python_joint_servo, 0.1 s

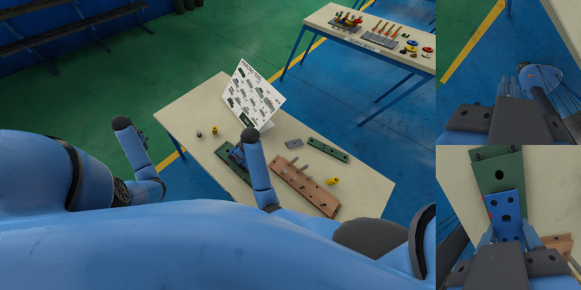R joints -23 5 108 0 -113 -30, 426 -69 97, 0 1 -100, 80 -60 0, 56. L joints 40 11 102 0 -112 -41, 395 479 101, 0 0 -100, -2 -100 0, 5. Torso joints 784. Base. Camera 95 10 831, 46 8 -88, 16 -99 0
right.servo_j([-0.399, 0.087, 1.887, 0.005, -1.974, -0.528])
right.gripper.move(0.056)
left.servo_j([0.696, 0.183, 1.775, -0.002, -1.959, -0.713])
left.gripper.move(0.005)
torso.move(0.784)
base.move(0.000, 0.000, 0.000)

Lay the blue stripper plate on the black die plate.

right.servo_j([-0.400, 0.088, 1.894, 0.005, -1.980, -0.528])
right.gripper.move(0.045)
left.servo_j([0.697, 0.182, 1.776, -0.001, -1.959, -0.714])
left.gripper.move(0.008)
